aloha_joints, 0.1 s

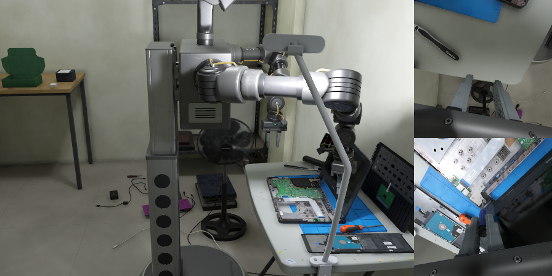R joints 96 29 -124 100 -59 -4 15, 524 -252 129, 6 -3 -100, 58 82 1, 11. L joints 89 30 -119 128 -66 -18 97, 373 216 116, 0 0 -100, -100 -5 0, 33. Torso joints 730. Base. Camera 0 -1473 803, 4 93 -36, 100 -4 1
[1.562, 0.522, -2.081, 2.230, -1.155, -0.311, 1.691, 0.30, 1.679, 0.506, -2.160, 1.751, -1.033, -0.063, 0.263, 0.10, 0.730, 0.000, 0.000, 0.000]

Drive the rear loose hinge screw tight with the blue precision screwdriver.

[1.567, 0.523, -2.080, 2.231, -1.156, -0.305, 1.693, 0.30, 1.647, 0.517, -2.111, 1.743, -1.072, -0.086, 0.417, 0.00, 0.727, 0.000, 0.000, 0.000]
